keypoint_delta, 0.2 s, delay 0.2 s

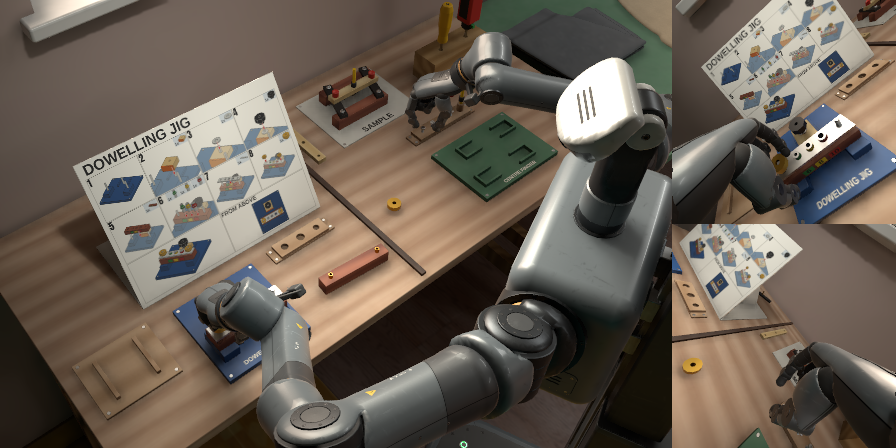R 199 1103 1218, 0 100 0, -91 0 41, 14, tips 17 25 123, 25 67 125, 6 44 75, -13 40 67. L -172 1136 732, -1 100 0, 64 1 -77, 24, tips 16 -20 123, 26 -77 125, 6 -44 75, -13 -40 66. Base. Camera 1226, 1 76 65, 100 -1 0

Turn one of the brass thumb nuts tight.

R500499498496499502504499498t500499500i500500500m500500500r500500500 L484504463497501503503501496t500500500i499507499m500500500r500500500 B500500501
